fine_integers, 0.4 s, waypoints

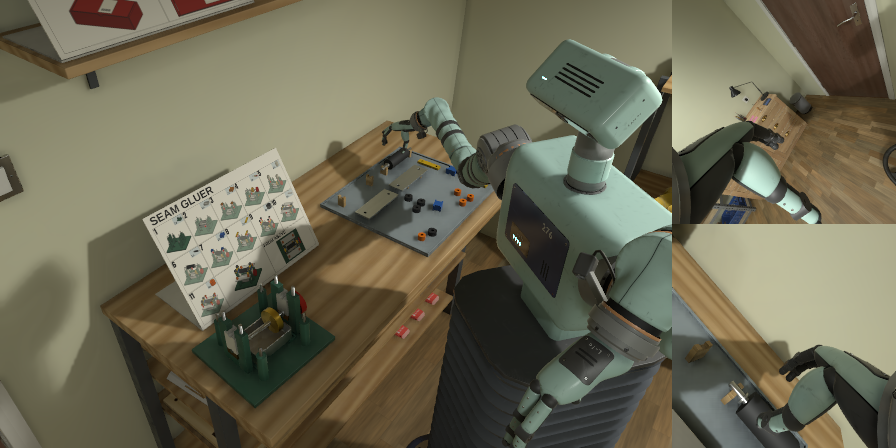R 61 -831 105, 15 -13 -98, 68 -70 20, 54, tips 13 6 104, 18 73 106, 3 73 106. L 316 390 477, 0 0 -100, -94 -34 0, 81, tips 13 10 103, 18 -89 104, 3 -90 105. Base. Camera 608 659 992, -18 -77 -61, -97 23 0
6105,-83082,10473,27389,11140,1365,5415,1262,597,10445,1810,7262,10557,338,7283,10552,31629,38971,47677,-25714,18045,-34,8060,1268,1031,10332,1784,-8903,10426,344,-8953,10525,0,0,0

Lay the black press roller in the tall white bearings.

3311,-86558,8256,27752,9884,1109,5447,1277,627,10439,1807,7211,10556,342,7229,10554,31634,38983,47634,-25725,18046,-16,8060,1268,1031,10332,1784,-8903,10426,344,-8953,10525,4,3,3
